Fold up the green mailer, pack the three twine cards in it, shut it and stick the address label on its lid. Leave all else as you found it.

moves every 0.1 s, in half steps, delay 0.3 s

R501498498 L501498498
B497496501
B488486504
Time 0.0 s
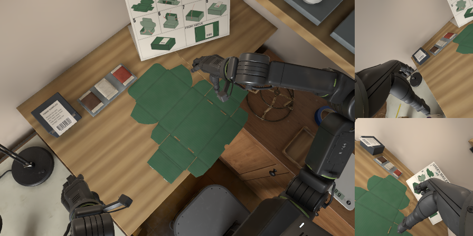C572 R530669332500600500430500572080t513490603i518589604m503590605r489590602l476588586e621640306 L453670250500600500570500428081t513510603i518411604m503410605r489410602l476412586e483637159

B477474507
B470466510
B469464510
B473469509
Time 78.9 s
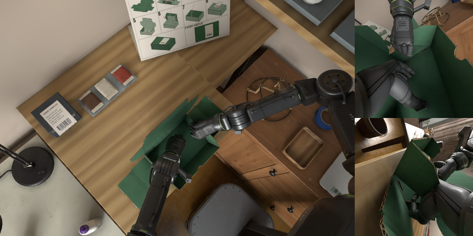C572 R529733312459579545428503430000t511530591i516542592m506539551r492534548l482534544e629669327 L513734289498600502463501407067t512502604i518421605m503423605r489421602l477420590e486662201

hold
L507480480508490499500t501494501i499503501m500503501r500507500l500506502
Rt508520487r500501499l500501499 L516438466518478500500t501483501i499509501m500506501
L520398464530466499500t503471498i499515500m500510499r500505500
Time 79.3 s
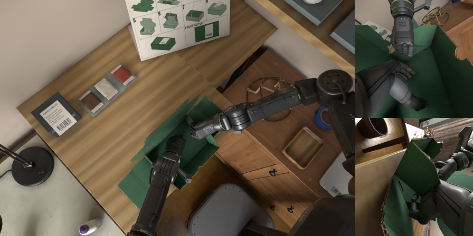C572 R529733312459579545429503430000t511530591i516542592m506539551r492534548l482534544e629669327 L513734289498600502463501407067t512502604i518421605m503423605r489421602l477420590e486662201

L522380474538458498500t503464493i500519498m500511498
L524384497544450498500t500507500i501498499m500499500
L518420507533462499500m500496501
L509458511520478498500
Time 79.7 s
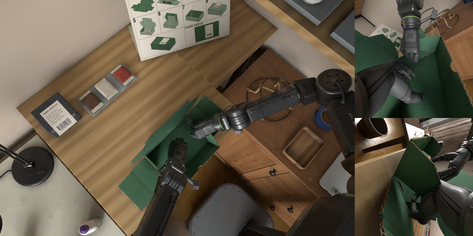C572 R529733312459579545429503430000t511530591i516541591m506539551r492535547l481535543e629669327 L515723284497599513475511404036t513480604i517433606m503430605r489427602l477425592e484660192

Li500496500
hold
hold
R501500498500500500500
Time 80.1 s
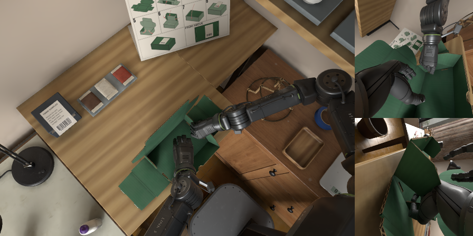C572 R529733312459579545429503430000t511530591i516541591m506539551r492535547l481535543e629669327 L518710285494595529495529404051t513492605i518428605m503428605r489427602l477426592e483665185

hold
hold
hold
Rt508520486r500501500
hold
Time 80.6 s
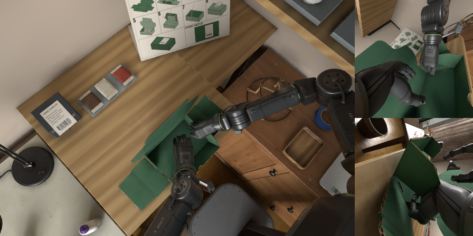C572 R529733312459579545429503430000t512530591i516541591m506538551r492535547l481535543e630669327 L517710286494595529495529404052t513493605i518428605m503428605r489427602l477426592e483665185

L503494500503496500500
L508480506510488501500
L516464519521476500500
L529444537534462500500
